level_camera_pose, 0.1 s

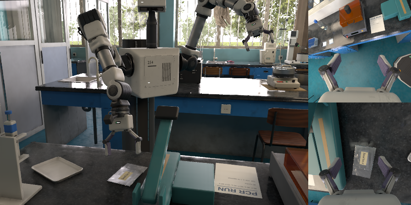R -105 387 827, 8 94 -33, -96 16 22, 96. L 477 34 1212, 4 73 -68, -87 36 34, 96. Camera 484, 0 24 97, 100 0 0
R474597457508594467404516522096 L619508553504573432413536534096

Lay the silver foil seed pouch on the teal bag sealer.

R473602456492596474407502536096
